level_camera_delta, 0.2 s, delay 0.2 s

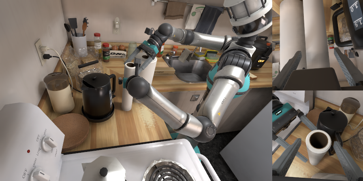R 18 314 568, -60 67 -45, -60 -1 80, 80. L 13 369 548, -11 47 88, -99 0 -12, 80. Camera 1490, 7 62 78, 99 -12 0

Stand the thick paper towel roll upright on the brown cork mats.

R526467520500498500500 L506472455495509505500
